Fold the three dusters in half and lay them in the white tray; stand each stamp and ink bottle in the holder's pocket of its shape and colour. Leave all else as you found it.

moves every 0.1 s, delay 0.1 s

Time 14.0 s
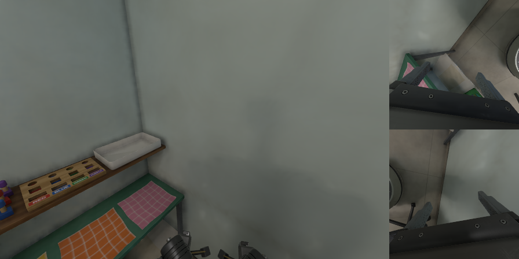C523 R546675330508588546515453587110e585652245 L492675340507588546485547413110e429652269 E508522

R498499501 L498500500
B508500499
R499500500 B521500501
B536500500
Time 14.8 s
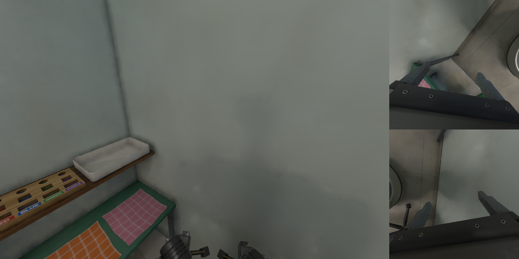C523 R545675330508588546515453587110e585652245 L491675339507588546485547413110e429652269 E508522

B538500500
B524500500
B510500501
B502500506
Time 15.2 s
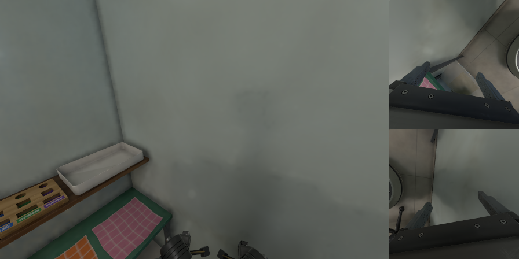C523 R545676330508589546515453587110e584652244 L491676339507589546485546413110e429652267 E508522

B503500514
B506500524
B509500533
R499501503 L499501502 B511500541
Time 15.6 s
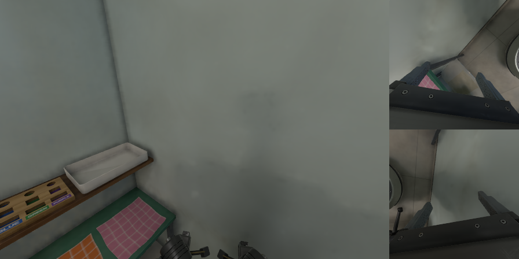C522 R545675331508588547515453587110e585652247 L491675340507588546486547413110e429653270 E508522

B514501549
B516501556
L499500500 B517501562
B519501569
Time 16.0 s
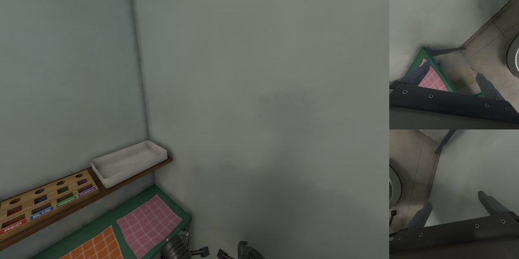C523 R545675331508588546515453587110e585652246 L491675340507588546485547413110e429653269 E508522

B520501573
R499500500 B522502577
R499500500500499500500 L499500500 B522502579
B522502580
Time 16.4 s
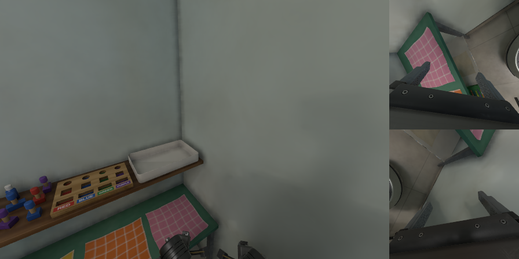C523 R545675331508588546515453587110e584652246 L491675339507588546485547413110e429653269 E508522

B522502581
B523502582
B523502579
B522502577
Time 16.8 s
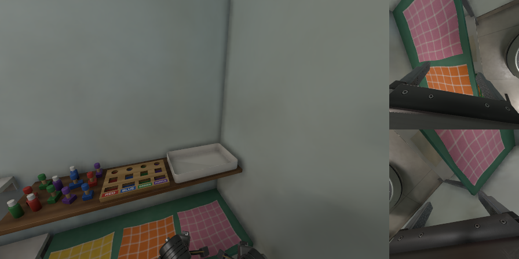C523 R545675331507588546514453587110e584652246 L491675340508588546485547413110e429653269 E508522

B521502575
B519502570
B518502565
B516501558
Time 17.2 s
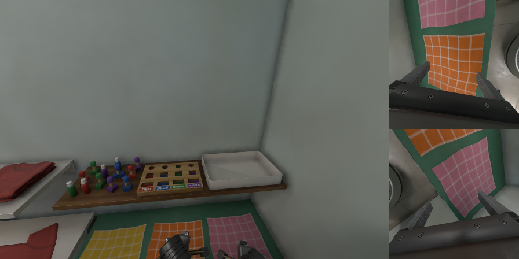C523 R545675330507588546514453587110e584652245 L491675339508589546485547413110e429653268 E508522

B515501553
B513501545
B510501538
L501500499 B508501529
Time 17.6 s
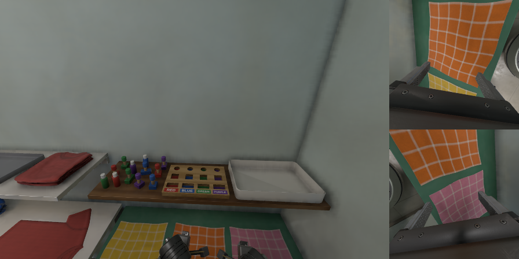C523 R545675330507588546514453587110e584652245 L491675339508589546486547413110e429653268 E508522

R501499499 L501499499 B506501521
R501499499500501500500 B503501512
R501500499 L501500500
hold
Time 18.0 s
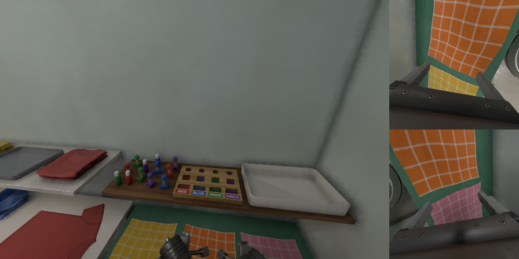C523 R545675330508588546514453587110e584652245 L491675339508589546486547413110e429653268 E508522

hold
hold
hold
hold
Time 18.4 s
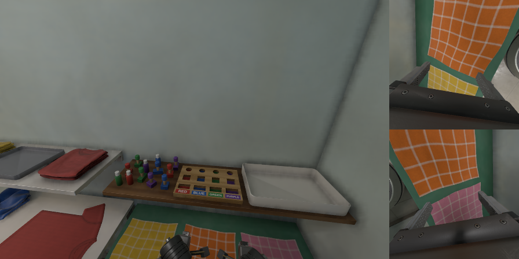C523 R545675330508588546515453587110e585652246 L491675339508588546486547413110e429653269 E508522

hold
B500500500 E499501
E493516
E482542
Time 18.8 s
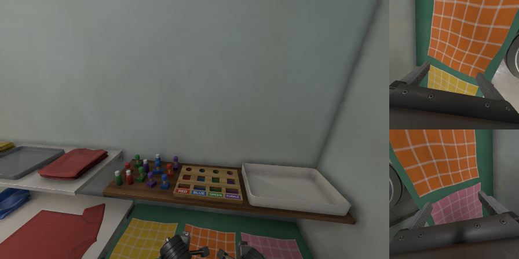C523 R545675331508588546514453587110e585652246 L491675339507588546486547413110e429652269 E508522

E471566
E468573
E475557
hold
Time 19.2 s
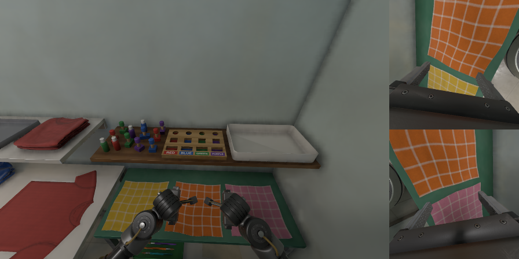C537 R533669336502588547505453588110e582646257 L478669339502588547496547412110e425646262 E502537

hold
hold
hold
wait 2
R497503502498500500460 L497503502498500500460
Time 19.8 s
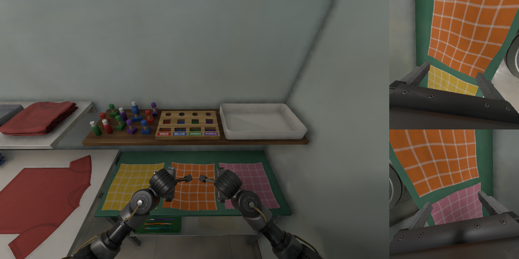C542 R529667338501588547502453588110e581644260 L474667339501588547499547412110e424644260 E500541

R494507504495500500460 L493507504495500500460
R491512506491501500460 L489512507491500500460
R489516507489501500460 L487516509489501501460
R488517509488501500469 L488517510489501501460
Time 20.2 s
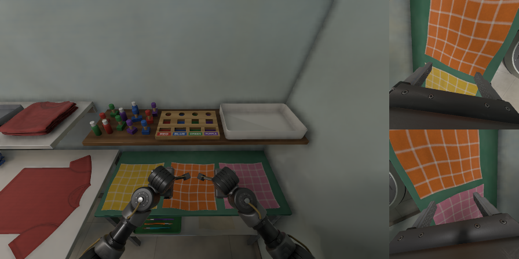C542 R527670339501591540502459591081e574645261 L472670341501591540498540409094e430646258 E500541

R490517509488501500500 L489517511489501501471
R492517509489501501500 L491517512489501500500
R494517509490501501500 L494517512489501500500
R497517510490501500500 L497517512490500501500
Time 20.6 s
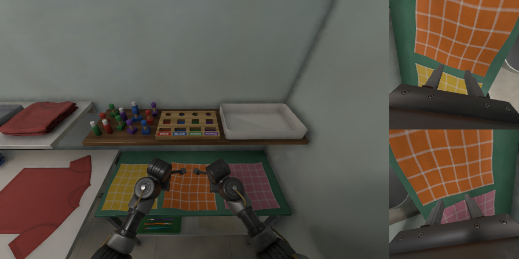C542 R523677343501597524503476597050e561643265 L467677345501597525496525403050e441645261 E500541

R499517511490501500500 L499517512490500501500
R500518511491501501500 L499518513491501501500
R500517511492501501500 L500517513492501501500
R499515509493501500500 L500515512493501500500
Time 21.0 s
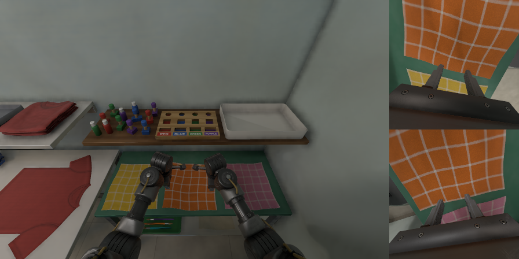C542 R522685347500599510505490599050e553640271 L466685350500599510495510401050e445641270 E500541

R499512508494501500500 L501512510494501500500
R500509506496500500500 L500509507496501500500
R501506504497500500500 L500506505497501500500
R500503502
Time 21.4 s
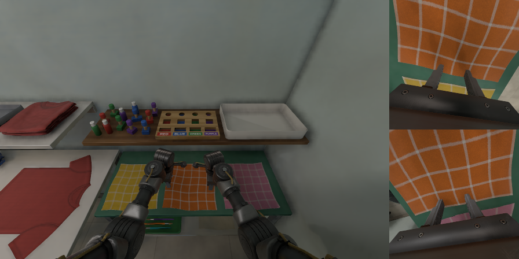C542 R522690351500600501506499600050e549636277 L466690354500600501494501400050e447636278 E500541

hold
hold
L499500500
hold
